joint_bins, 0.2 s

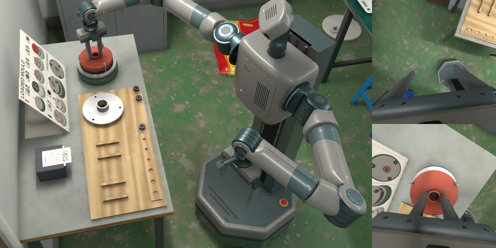R joints 70 87 -69 83 -91 91 -90, 458 -729 114, 0 0 -100, -100 9 0, 41. L joints 105 55 -78 122 -70 106 -110, 470 281 294, 0 0 -100, 0 -100 0, 128. Torso joints 681. Base. Camera 1098 757 1608, -39 -47 -79, -80 60 3

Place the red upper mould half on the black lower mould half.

128 128 128 127 128 129 127 63 128 128 128 128 128 128 128 255 128 128 128 128
